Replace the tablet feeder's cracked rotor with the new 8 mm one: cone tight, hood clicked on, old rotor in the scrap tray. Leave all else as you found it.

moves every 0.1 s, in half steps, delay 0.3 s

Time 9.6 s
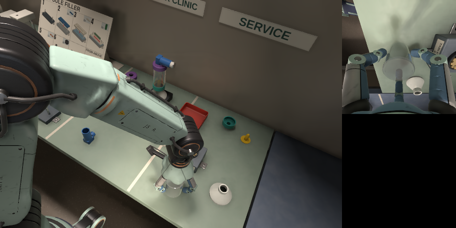C548 R516665324500600500587500550062t500460646i534520646m466520646e452545306

R500482500500508500500
R500464500500516500500
R500448500500524500500
R500442503500532500500t500505501i495497500m505497500
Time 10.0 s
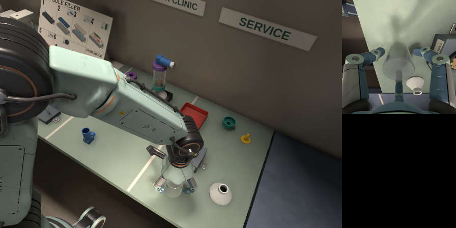C548 R516664324500600500587500549071t500457646i538522647m462522647e452545306

R507442515500536500500t500511501i489494500m511494500
R515450529500538500500t500512500i489494500m511494500
R522466544500536500500t500505500i496498500m504498500
R527478553500536500500t500506498i492496498m507496498
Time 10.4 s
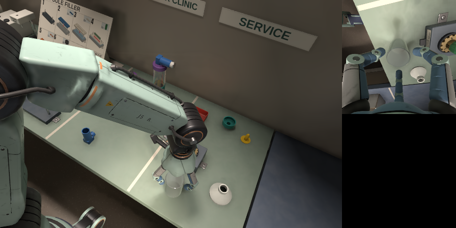C548 R516652325500600500595500530066t500459647i536521647m464521647e446542303

R528488557500536500500t500504500i496498500m504498500
R529494559501536502500t500506498i492495497m508495497
R530498560501536502500t500502501i500499501m501499501
R532502559502536499500t500505499i493495498m507496498
